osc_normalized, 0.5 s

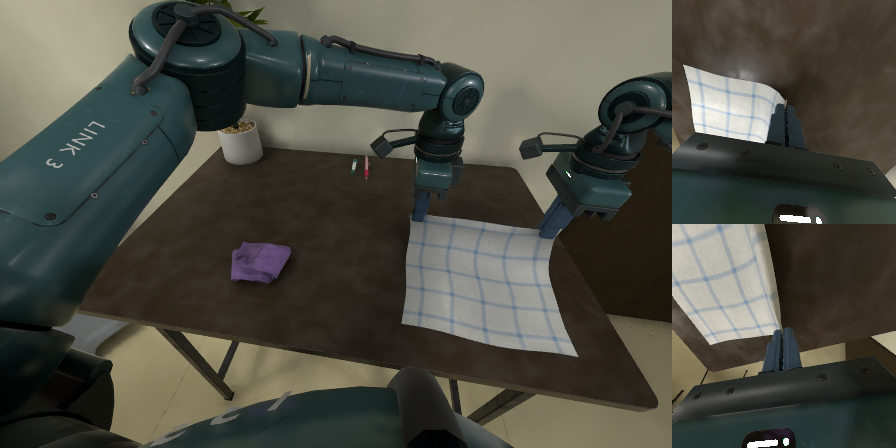R 522 -246 836, 0 0 -100, 100 4 0, 2. L 512 -31 834, 0 -1 -100, 100 3 0, 2. Base. Camera 110 21 1157, 71 19 -68, 26 -97 0

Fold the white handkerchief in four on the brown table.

[-0.527, -0.062, 0.044, -0.003, 0.006, 0.022, 0.99, -0.523, -0.056, 0.044, 0.007, 0.012, 0.024, 1.00, 0.000, 0.000, 0.000]
